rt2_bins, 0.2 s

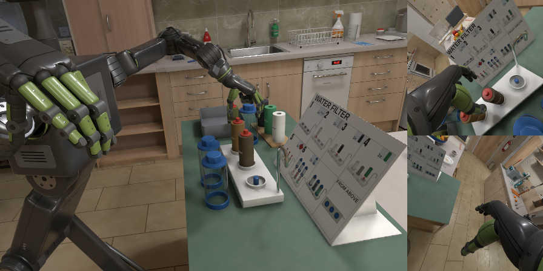R 309 -383 462, 0 0 -100, 100 0 0, 96, tips 15 -12 123, 21 106 124, 4 106 125, -13 107 122, -28 104 102. L 472 271 234, 1 -1 -100, -99 -11 -1, 71, tips 15 -4 124, 24 -89 125, 6 -89 125, -10 -41 66, -21 -39 60. Base. Camera 543 -652 595, -21 88 -42, 98 19 -9

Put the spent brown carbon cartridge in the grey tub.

0 128 128 128 128 128 128 0 128 128 128 128 128 128 128 128 128 128 128 128 128 128 128 128 128 120 128 128 128 84 128 124 128 128 130 128 128 130 128 128 128 128 128 128 127 128 128 128
